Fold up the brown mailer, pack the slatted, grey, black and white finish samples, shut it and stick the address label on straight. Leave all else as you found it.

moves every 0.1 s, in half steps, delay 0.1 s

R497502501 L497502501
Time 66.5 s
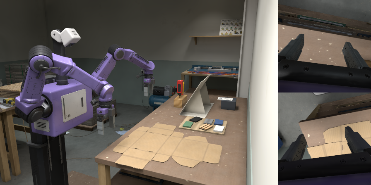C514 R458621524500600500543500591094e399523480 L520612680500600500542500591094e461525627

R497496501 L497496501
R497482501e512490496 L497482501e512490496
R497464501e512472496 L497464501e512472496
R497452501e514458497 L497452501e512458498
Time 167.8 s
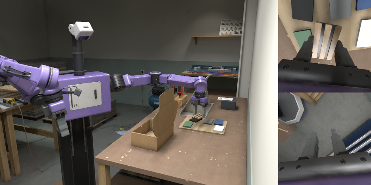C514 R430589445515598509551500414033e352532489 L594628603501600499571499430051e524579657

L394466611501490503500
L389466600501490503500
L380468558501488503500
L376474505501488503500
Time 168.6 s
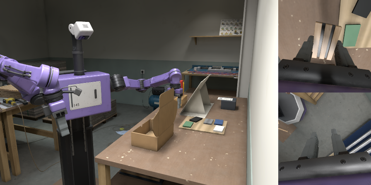C514 R430589445515598509551500414033e352532489 L558619612501600500580499440051e507591673

L410500368499490502500
L411500370497492501500
L411500370497492501500
L412500369497492501500
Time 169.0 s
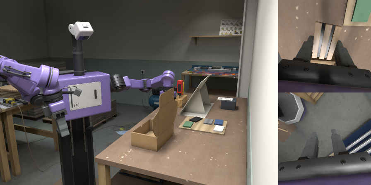C514 R430590445515598509551500414033e352532489 L543619589501600500584500445051e518588664

L413500371499490502500
L417502379499490502500
L431512404497492503500
L449522433497494503500
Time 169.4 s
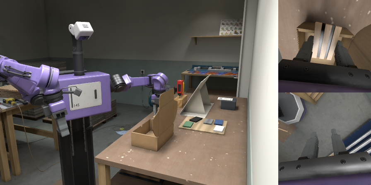C514 R430590445515598509551500414033e352531489 L529619567501600501586499450051e529571649

L471522465
L486514486
hold
hold
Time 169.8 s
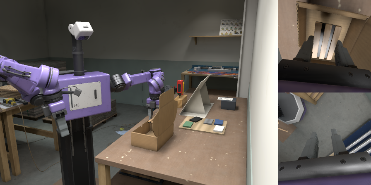C514 R430590445515598509551500414033e352531489 L524622560500600500587500451051e530567645

hold
hold
hold
hold
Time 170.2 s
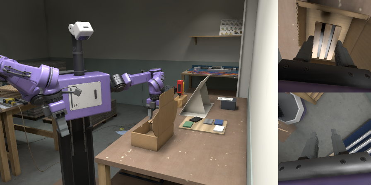C514 R430590445515598509551500414033e352532489 L524622560500600500587500452051e530567645

L499502502
hold
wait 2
L497530501
L497560501
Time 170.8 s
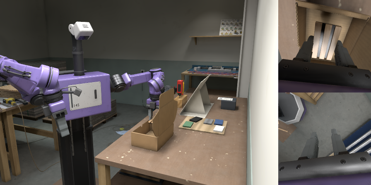C514 R430590445515598509551500414033e352532489 L524622560500600500587500452051e530567645

L500592500
L501604498
L500596500
L497574501
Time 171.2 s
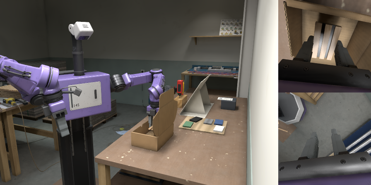C514 R430590445515598509551500414033e352532489 L525638560500600500587500452051e531569643

L497542501
L497520501500498500512
hold
L497502501500500500500
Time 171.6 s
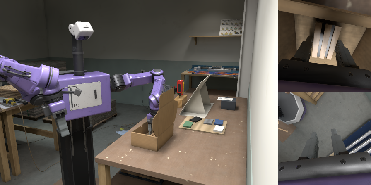C514 R430590445515598509551500414033e352532489 L525645560500600500588500452063e532569641

hold
hold
L499498504
hold
hold
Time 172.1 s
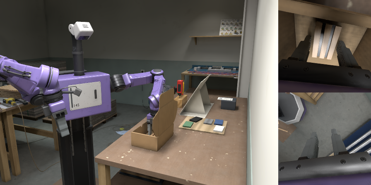C514 R430590445515598509551500414033e352532489 L525645560500600500588500452063e532569642

L499480502
L499454502
L499416502
L502390507
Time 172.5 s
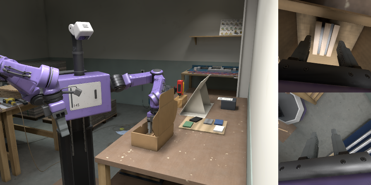C514 R430590445515598509551500414033e352532489 L525639560500600500588500452063e531569643

L516378530501502498500
L533386558501504498500
L553420590500508500500
L567458613502510501500
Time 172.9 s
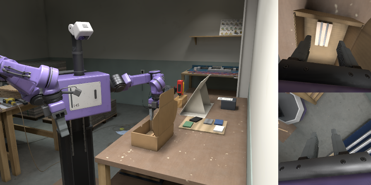C514 R430590444515598509551500414033e352532489 L530619568501600499586499450063e527575652

L577486627502510501500
L581498633502510501500
L584502630502510501500e437544561
L590504626503510499509
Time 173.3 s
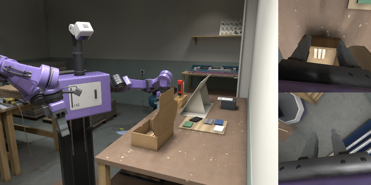C514 R430590445515598509551500414033e352532489 L544617589499600498583500444063e516591664

L601506613503512497500
L614510603503512497500
L627514587503512499500
L633516576503510499500
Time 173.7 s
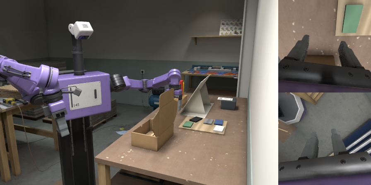C514 R430590445515598509551500414033e352531488 L560618605500600499580500439072e511591669

L637516567503510499500
L638518565503510497500
L635522562501512496500
L624530557501510496500
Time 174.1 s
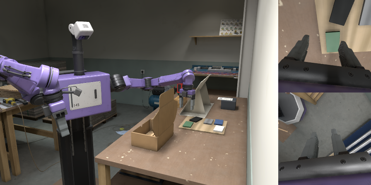C514 R430590445515598509551500414033e352531489 L584621616499600499576501434072e516587666

L593544543501508496500
L555552528
L524542516
L508524507
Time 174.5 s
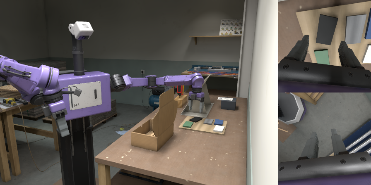C514 R430590445515598509551500414033e352531489 L599630623500600500573501431072e523581659

hold
hold
L497498501
L497504501500500500494
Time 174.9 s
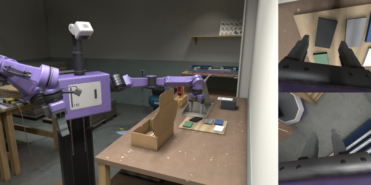C514 R430590445515598509551500414033e352531489 L600631623500600500573500431072e523581659

L497528501
L497558501500502500496
L497572501
L498570499498502499500
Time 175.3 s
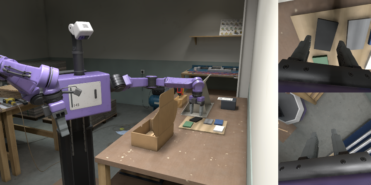C514 R430590445515598509551500414033e352531489 L600638623500600500572500431063e523582659

L498546499
hold
hold
L496498500500500500494
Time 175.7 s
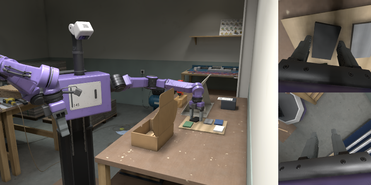C514 R430590445515598509551500414033e352531489 L600644623500600500572500430063e523582658

hold
L497498501500500500494
hold
L497500503500500500494
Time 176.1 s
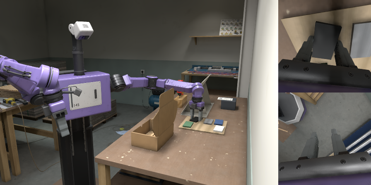C514 R430590445515598509551500414033e352531489 L600644622500600500572500430052e523582658

hold
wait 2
L494482489
L486464475
L472448446
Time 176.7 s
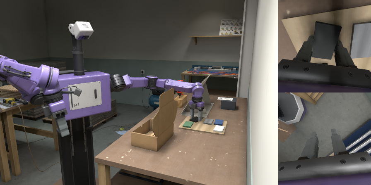C514 R430590445515598509551500414033e352531489 L600643622500600500572500430051e523582658

L450444424
L419442421500496500500
L391446438500492500500
L369450461500488500500
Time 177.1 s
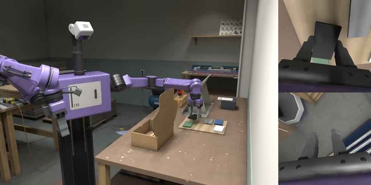C514 R430590445515598509551500414033e352531489 L593635611500600500572500431051e522583659

L358452478499486502500
L355454486499486502500
L355456481499486502500
L363464461501486503500
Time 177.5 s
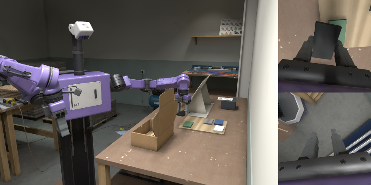C514 R430589445515598509551500414033e352531489 L567625605501600500578499437051e512591669

L369472440501484503500
L377480419500486504500
L385488405499486502500
L397496390499488502500e561466449
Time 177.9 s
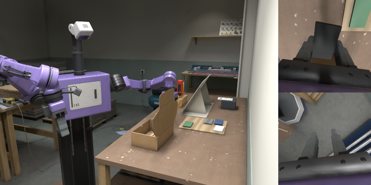C514 R430590445515598509551500414033e352531489 L545620594501600500583500444051e513592667

L412502381499490502500
L427508374497492501500
L440512375497492501500
L453512391
